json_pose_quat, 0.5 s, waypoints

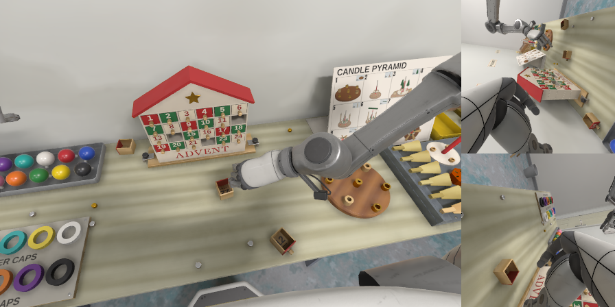R 431 -109 141, 59 12 -80, -19 98 0, 38, tips 12 13 134, 16 88 135, 7 47 80, -11 44 71. L 537 398 340, 68 -10 -72, 12 99 -3, 34, tips 13 -16 134, 16 -85 136, 7 -47 80, -11 -43 71. Base. Camera 127 -12 660, 59 -11 -80, -18 -98 0
{"right": {"position": [0.431, -0.109, 0.141], "rotation": [0.315, -0.092, 0.944, 0.033], "gripper": 0.038, "thumb": [0.012, 0.013, 0.134], "index": [0.016, 0.088, 0.135], "middle": [0.007, 0.047, 0.080], "ring": [-0.011, 0.044, 0.071]}, "left": {"position": [0.537, 0.398, 0.340], "rotation": [0.370, 0.051, 0.927, -0.036], "gripper": 0.034, "thumb": [0.013, -0.016, 0.134], "index": [0.016, -0.085, 0.136], "middle": [0.007, -0.047, 0.080], "ring": [-0.011, -0.043, 0.071]}, "base": [0.000, 0.000, 0.000]}

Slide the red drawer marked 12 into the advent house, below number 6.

{"right": {"position": [0.264, -0.194, 0.122], "rotation": [0.282, -0.235, 0.927, 0.073]}, "left": {"position": [0.536, 0.397, 0.340], "rotation": [0.370, 0.051, 0.927, -0.035], "gripper": 0.035, "thumb": [0.013, -0.015, 0.134], "ring": [-0.010, -0.044, 0.071]}}
